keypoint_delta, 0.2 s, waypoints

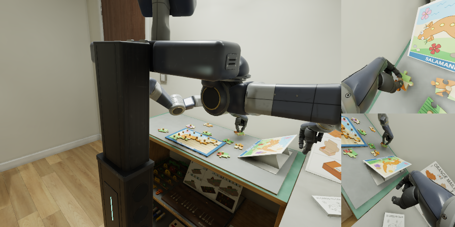R 518 329 612, 1 100 4, 30 -4 95, 12, tips 15 28 125, 15 66 126, 6 44 74, -10 40 66, -21 39 60. L 452 449 1044, 4 100 1, -96 4 -27, 0, tips 13 -36 124, 19 -56 126, 7 -44 68, -10 -40 60, -21 -40 54. Base. Camera 518, 1 32 95, 100 -4 0

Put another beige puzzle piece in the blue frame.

R500500500501499505498500496t500499500i500500500m500499499r500500499l500500499 L475488495495500501505500496t505482494i501518493m500500497r500499497l500499498 B500500500
